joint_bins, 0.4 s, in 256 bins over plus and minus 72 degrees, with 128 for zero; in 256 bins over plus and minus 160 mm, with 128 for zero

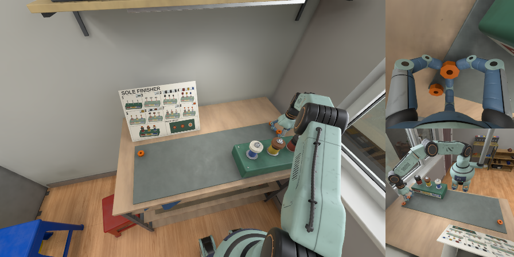R joints 40 67 49 6 59 -132, 498 -444 814, 0 1 -100, 3 100 1, 30, tips 0 -24 132, 19 11 132, -20 11 132. Torso joints 286. Base. Camera 48 194 1534, 63 -13 -76, -21 -98 0

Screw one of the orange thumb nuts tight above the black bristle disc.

129 116 133 128 134 119 27 128 128 128 128 128 128 128 128 128 128 128 128 128
